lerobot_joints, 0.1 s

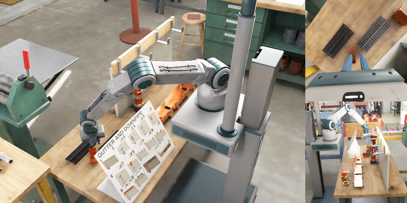R joints -63 66 -26 83 15 37 84, 506 382 115, 18 -19 -97, -70 -71 1, 24. Torso joints 601. Base. Camera -311 1072 1211, 43 -64 -64, -85 -53 -4
{"j1.pos": -62.9, "j2.pos": 65.6, "j3.pos": -26.3, "j4.pos": 82.6, "j5.pos": 14.7, "j6.pos": 37.0, "j7.pos": 83.5, "grip.pos": 21, "t1.pos": 600.5, "forward.pos": 0.0, "left.pos": 0.0, "turn_left.pos": 0.0}

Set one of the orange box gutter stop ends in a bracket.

{"j1.pos": -62.6, "j2.pos": 69.0, "j3.pos": -25.6, "j4.pos": 79.8, "j5.pos": 15.5, "j6.pos": 36.4, "j7.pos": 84.7, "grip.pos": 21, "t1.pos": 600.6, "forward.pos": 0.0, "left.pos": 0.0, "turn_left.pos": 0.0}
